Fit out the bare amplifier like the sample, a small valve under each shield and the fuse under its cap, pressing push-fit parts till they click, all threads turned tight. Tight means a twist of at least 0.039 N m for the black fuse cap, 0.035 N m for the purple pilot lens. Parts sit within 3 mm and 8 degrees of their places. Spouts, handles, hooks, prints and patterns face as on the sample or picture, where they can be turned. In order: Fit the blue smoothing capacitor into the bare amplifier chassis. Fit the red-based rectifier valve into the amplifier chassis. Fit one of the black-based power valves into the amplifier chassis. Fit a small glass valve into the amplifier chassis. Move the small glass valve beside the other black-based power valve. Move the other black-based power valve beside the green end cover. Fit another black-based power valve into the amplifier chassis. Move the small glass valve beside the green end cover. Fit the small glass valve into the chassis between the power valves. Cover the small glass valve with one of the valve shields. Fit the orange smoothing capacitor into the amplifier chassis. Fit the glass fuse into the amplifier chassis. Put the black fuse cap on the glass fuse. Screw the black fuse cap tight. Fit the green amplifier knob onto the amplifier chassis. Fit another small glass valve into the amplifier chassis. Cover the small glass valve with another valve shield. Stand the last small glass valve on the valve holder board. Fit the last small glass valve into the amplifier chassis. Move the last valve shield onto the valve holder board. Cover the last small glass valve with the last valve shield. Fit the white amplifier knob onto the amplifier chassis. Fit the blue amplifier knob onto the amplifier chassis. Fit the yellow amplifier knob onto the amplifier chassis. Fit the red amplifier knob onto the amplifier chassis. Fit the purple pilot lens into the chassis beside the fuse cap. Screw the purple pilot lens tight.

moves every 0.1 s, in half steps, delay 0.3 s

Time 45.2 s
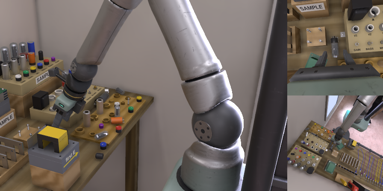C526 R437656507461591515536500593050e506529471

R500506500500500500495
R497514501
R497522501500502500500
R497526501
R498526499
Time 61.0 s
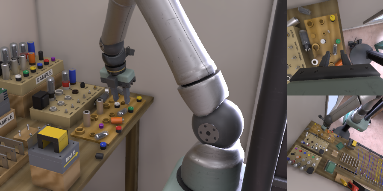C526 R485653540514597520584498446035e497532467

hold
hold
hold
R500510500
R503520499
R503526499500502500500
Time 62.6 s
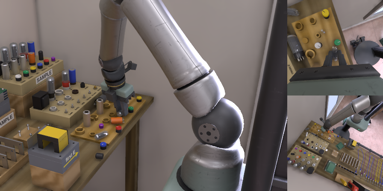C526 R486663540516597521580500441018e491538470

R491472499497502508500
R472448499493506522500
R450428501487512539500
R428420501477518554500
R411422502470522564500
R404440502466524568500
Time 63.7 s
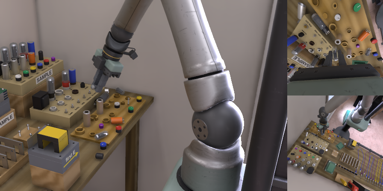C526 R457638540449586493552524418018e518532484

R421518504451508554500
R436538504457506544500
R458542502472502529500
R481534500485502516500
R494518498
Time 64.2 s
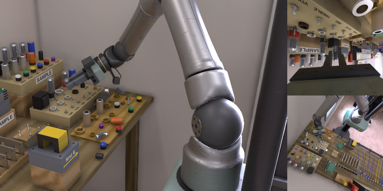C526 R435638541414543473534508406018e520548504

hold
hold
hold
R500508500
R501516498
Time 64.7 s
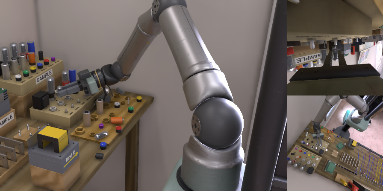C526 R429645542408526469532500405018e520561513

R500518500
R500514500
R500514500
R500516500
R500520500
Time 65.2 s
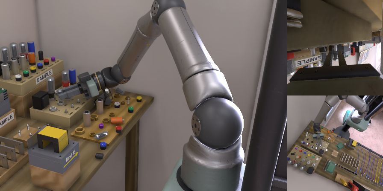C526 R429648542408526469532500405018e519564514

R500524500
R500532500
R500540500
R500544500
hold
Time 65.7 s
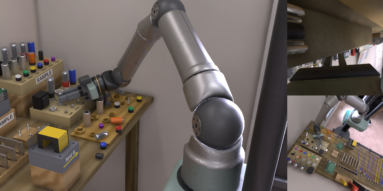C526 R429650542408524469532500405018e519566515

R496504502500500500500
hold
R496504502
hold
hold
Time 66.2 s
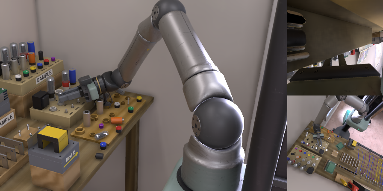C526 R429650542408522469532500405018e520567516

hold
R499502502
R500500500
R500500500500502500510
hold
R500498500
R500488500
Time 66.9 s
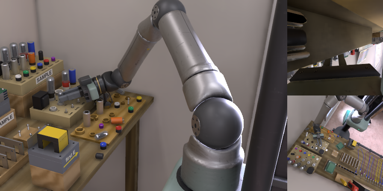C526 R429650542407522469532500405028e520567516

R500472500
R500450500
R500432500500498496500
R498434499506498483500
R497450498512500467500
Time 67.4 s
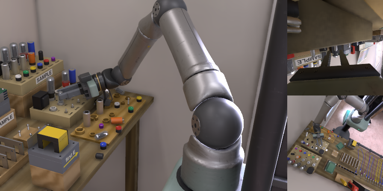C526 R429645542407522469531500405028e520564515

R495478497516500449500
R497502498522500436500
R500512500525500428500
R503512502527500425500
R502512504527500425500
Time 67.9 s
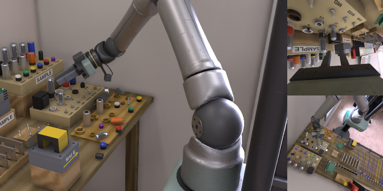C526 R429634541423558474532500405028e514544497

R503512502526500426500
R506512502524500430500
R506514502521500438500
R504520500515500458500
R503524499509500475473
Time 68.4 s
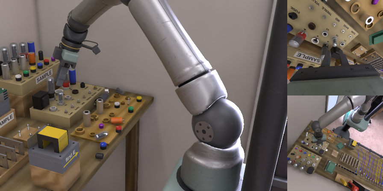C526 R430636542478597492532500405028e491543479

R503516502
hold
hold
R500502500
R500510500
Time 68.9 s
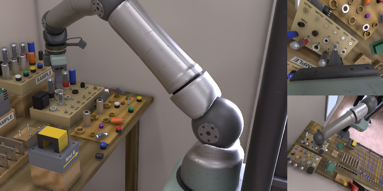C526 R430640542500600500532500405000e482549475

R501516498
R501522498
R500524500
R500530500
R501542498
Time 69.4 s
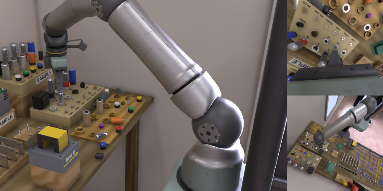C526 R430643542500600500532500405000e482550475

R503544499
hold
R504544498
R498504503500500500510
R498504503500500500505
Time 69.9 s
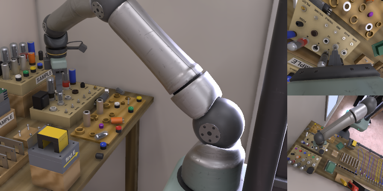C526 R430643542499600501532502405000e481550476

R499506502
hold
hold
R500504500
hold
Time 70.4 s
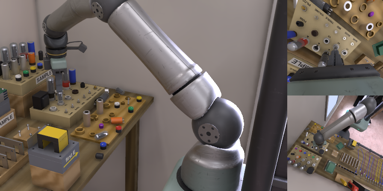C526 R430643543499600501532502405001e482550475

R500498500
R500490500
R505480503499504502500
R513472509500508504500
R534466524501520510500
R558466540499532516500
R577482550496542521500
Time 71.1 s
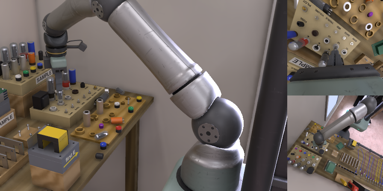C526 R431640543498600501530501405001e483548475

R587510556494550525540
R591538559493552526540
R589558557490548527540
R573568549490540522540
R555568536492530516540
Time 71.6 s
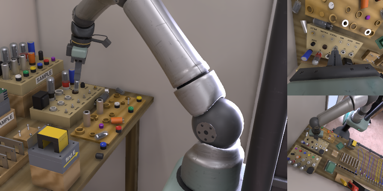C526 R449637555480598502494501400020e497541481

R532554521496518509528
R513534509498508503500
R503516502
hold
hold
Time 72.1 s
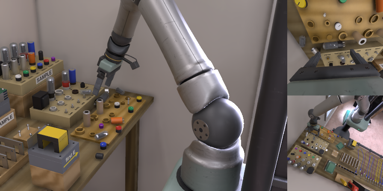C526 R465654565465594504466491407102e504545493

hold
R499508497506498499500
R499518494508498498500
R499524494506500499500
R499524497503500499500
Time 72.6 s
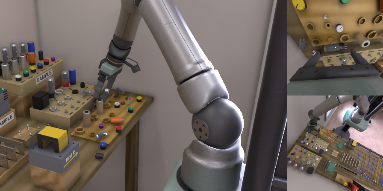C526 R465655565466594504466491407102e504546493

R500520500
R500514500
hold
hold
R500500500500500500497
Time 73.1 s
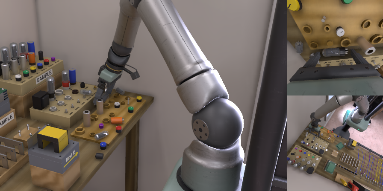C526 R465661564466594507466495406102e503547494

hold
R500500500500500500497
hold
R500500500500500500497
hold
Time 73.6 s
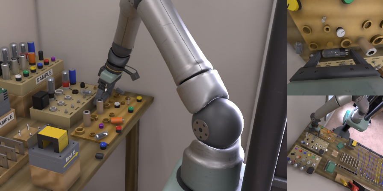C526 R465661564466594507466495406097e503547494

R500500500500500500497
hold
R500500500500500500497
hold
R500500500500500500497
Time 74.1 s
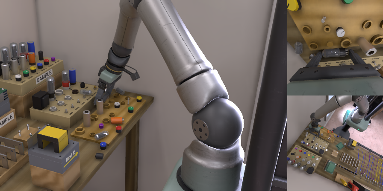C526 R465661564466594507466495406091e503547494

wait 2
R500498500
R500496500
R500490500
R500486500
R500490500
hold
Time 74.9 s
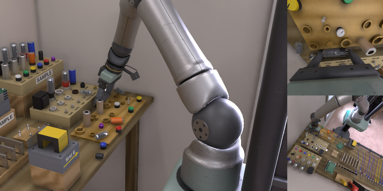C526 R465661564466594507466495406087e503547493

hold
R500490500
R500476500
R498454499
R497438493500498504500
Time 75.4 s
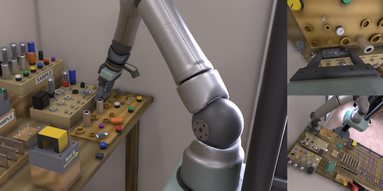C526 R465659564466594507466495406087e503546493

R493438474496490517500
R489448450494482532500
R482466422493472548500
R477480399494466561500
R475486391500464559500
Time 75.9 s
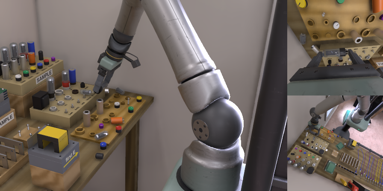C526 R464647562461592505470492405087e507540488

R477488388506466549500
R481494385513466532500
R485500386517466514500
R488506385523464494500
R493514389528462475500
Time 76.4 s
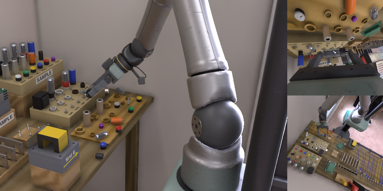C526 R458640532423562485509487401087e526533489

R498532389530458460500
R502552394530456450500
R501566413525460450500
R502568435521468456500
R501552462511480472500
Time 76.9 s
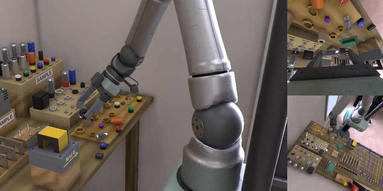C526 R456645501444580476544504410087e519525473

R502534482503492488500
R502524497500498496500
R501520498
R500514500
R502510501
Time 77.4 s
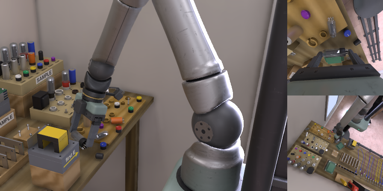C526 R456660489473594478562500422087e507528469

R500508500
hold
hold
R500506500500500500511
hold
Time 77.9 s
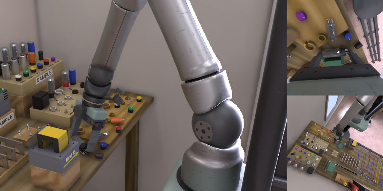C526 R456662489474594478563500422087e506529471

hold
hold
R500492500
R500480500
R500462500500498500500
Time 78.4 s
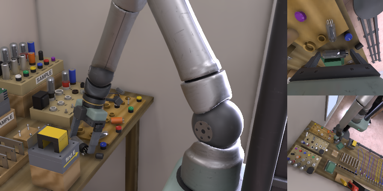C526 R456663489474594478563500422098e506530472

R500446500500496500500
R497446501498484496500
R497460501494464491500
R496478502489446488500
R498492503484434487500
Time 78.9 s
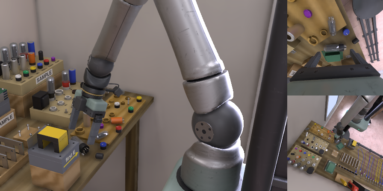C526 R456652489476594476567499426098e510525465

R495498504479428489497
R494500506475428491500
R494498506468428494497
R497496505464432496500
R497496505460434500497
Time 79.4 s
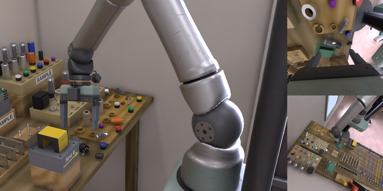C526 R455649490507589455596482480095e500534473

R497494505456436502500
R494502506454442501497
R495518504456450502500
R497530505465464503497
R499530502480482501500
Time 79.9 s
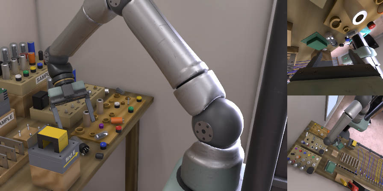C526 R453648492541568439588489546086e488553487

R500522500491492499497
hold
R500502500500500500497
hold
R500500500500500500497
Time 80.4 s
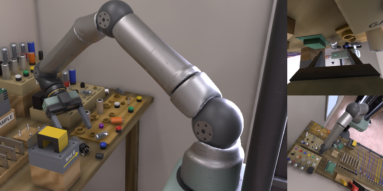C526 R453654492552557436578500563080e483565492

hold
R500500500500500500497
hold
R500500500500500500497
hold
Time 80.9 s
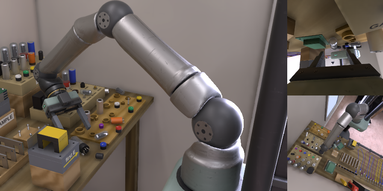C526 R453654492552557436578500563071e483565492

R500500500500500500497
hold
R500500500500500500497
hold
R500500500500500500497
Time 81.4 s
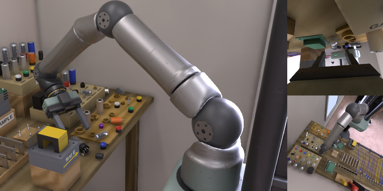C526 R453654492552557436578500563065e483565492

hold
R500500500500500500497
hold
R500500500500500500497
hold
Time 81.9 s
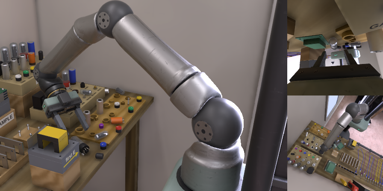C526 R453654492552557436578500563056e483565492

R500500500500500500490
R498506499500502500500
R498514499
R497520498500502500500
R496522500500502500500
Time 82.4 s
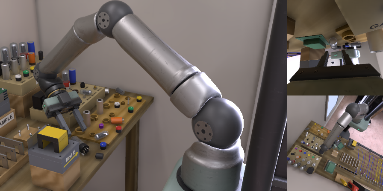C526 R453655492551557436578500562043e483565492

R497524501
R498522499
R498516499
R500512500
hold
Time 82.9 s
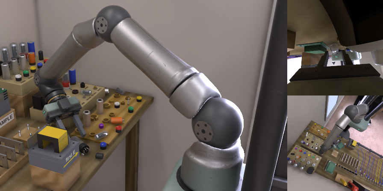C526 R452661492551557435579500561043e481569493

R500502500500502500460
R500500500502502501460
R500500500500500500466e504500505
Re506500506
R500500500500500500500
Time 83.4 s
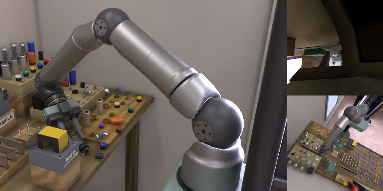C526 R452662492550557435579500561027e481570493

R500490500
R500478500
R497460512507498504500
R492440528515496510500
R481426555531494518500
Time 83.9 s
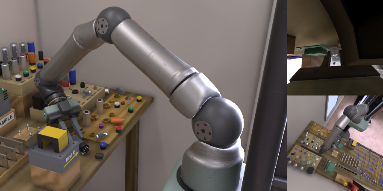C526 R452660492550557435579500561026e482568494

R474424581548492526500
R469422599555488533500
R464422608555484536500
R463420609551482540500
R461420608547480545500
